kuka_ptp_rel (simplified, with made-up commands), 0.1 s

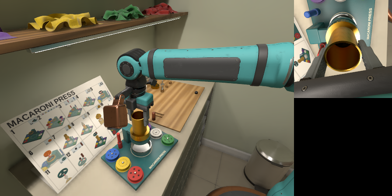R joints -2 -7 103 0 84 -84, 586 22 180, 0 0 -100, -100 7 0, 58. Camera 337 404 559, 41 -75 -52, -89 -46 -4

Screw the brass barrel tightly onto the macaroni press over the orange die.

PTP_REL {A1 0.00, A2 0.01, A3 -0.01, A4 0.01, A5 -0.01, A6 11.96}
GRIP(47.7)
